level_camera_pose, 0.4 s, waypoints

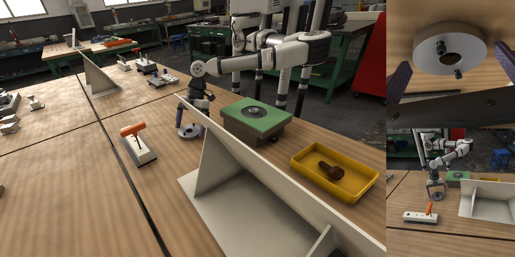R -60 406 594, -28 89 -36, 78 0 -62, 110. Base. Camera 429, -6 56 83, 99 11 0
R485601399472589464578500438110 B500500500

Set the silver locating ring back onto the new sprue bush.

R485602398471589465578500437070
